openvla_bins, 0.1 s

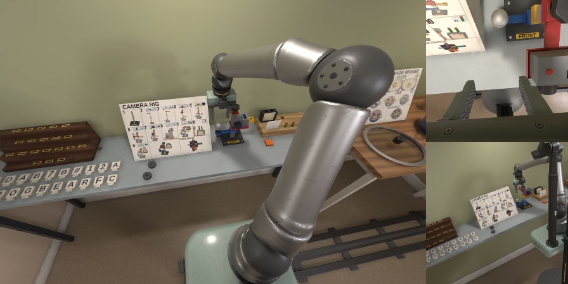R 32 -115 699, 0 61 79, 99 -13 11, 58. Base. Camera 720, 0 -64 -76

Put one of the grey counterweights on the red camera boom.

110 136 130 130 128 128 135 128 128 128
